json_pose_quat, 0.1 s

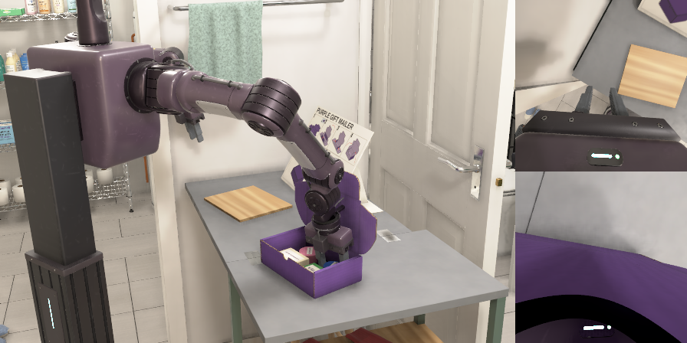R 319 -495 19, 22 -1 -98, -7 -100 0, 59. L 557 192 207, 32 1 -95, -17 -98 -7, 32. Base. Camera -807 -1172 716, 74 60 -32, 62 -79 -4
{"right": {"position": [0.319, -0.495, 0.019], "rotation": [0.003, 0.993, -0.037, 0.111], "gripper": 0.059}, "left": {"position": [0.557, 0.192, 0.207], "rotation": [0.018, -0.982, 0.091, -0.162], "gripper": 0.032}, "base": [0.000, 0.000, 0.000]}

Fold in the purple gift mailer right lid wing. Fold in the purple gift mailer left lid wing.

{"right": {"position": [0.319, -0.495, 0.031]}, "left": {"position": [0.553, 0.187, 0.210], "rotation": [0.010, -0.978, 0.121, -0.170], "gripper": 0.036}}
